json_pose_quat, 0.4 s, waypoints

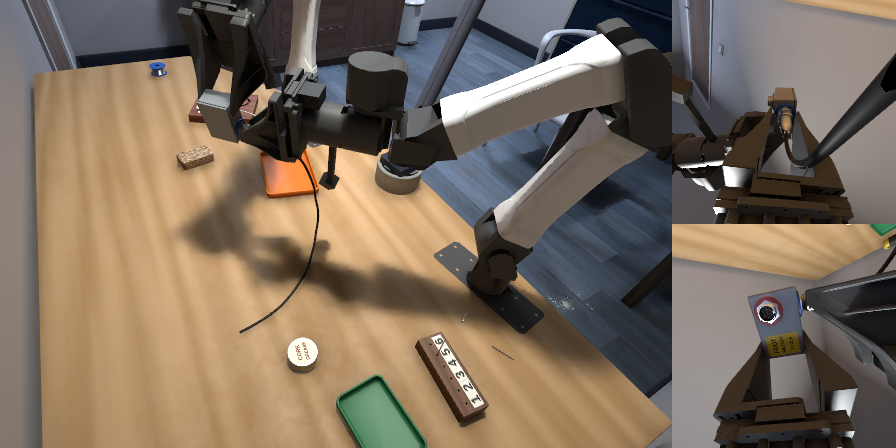R 370 -43 260, 71 52 -47, -59 81 1, 44. L 336 -16 219, 59 -81 -3, 79 59 -15, 30. Camera 558 449 542, -47 -53 -70, -80 59 8
{"right": {"position": [0.370, -0.043, 0.260], "rotation": [0.489, -0.262, 0.816, 0.162], "gripper": 0.044}, "left": {"position": [0.336, -0.016, 0.219], "rotation": [0.595, 0.276, 0.664, -0.360], "gripper": 0.030}}

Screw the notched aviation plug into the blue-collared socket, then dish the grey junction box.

{"right": {"rotation": [0.489, -0.261, 0.816, 0.163], "gripper": 0.034}, "left": {"position": [0.337, -0.016, 0.223], "rotation": [0.399, -0.015, 0.715, -0.573]}}
